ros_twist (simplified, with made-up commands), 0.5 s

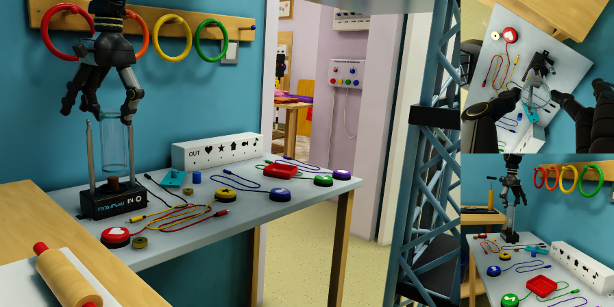R 551 340 235, 3 0 -100, 95 30 3, 50, tips 0 -41 176, 30 106 171, 0 32 178, -30 108 170. Camera -216 812 370, 63 -73 -25, -75 -66 3

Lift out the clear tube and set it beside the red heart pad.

twist: {linear: {x: -0.140, y: 0.097, z: 0.020}, angular: {x: 0.00, y: 0.01, z: 0.36}}
gripper: {position: 0.035}
thumb: {thumb_x: 0.000, thumb_y: 0.000, thumb_z: 0.000}
index: {index_x: 0.000, index_y: -0.017, index_z: 0.008}
middle: {middle_x: 0.000, middle_y: 0.000, middle_z: 0.000}
ring: {ring_x: 0.000, ring_y: -0.014, ring_z: 0.007}
